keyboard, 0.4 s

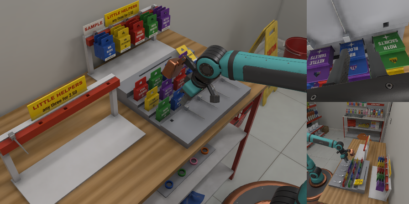R 139 753 836, -25 93 25, -69 0 -72, 30. Camera 854, 1 68 74, 100 -2 0

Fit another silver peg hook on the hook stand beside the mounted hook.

> d12 f11 w7
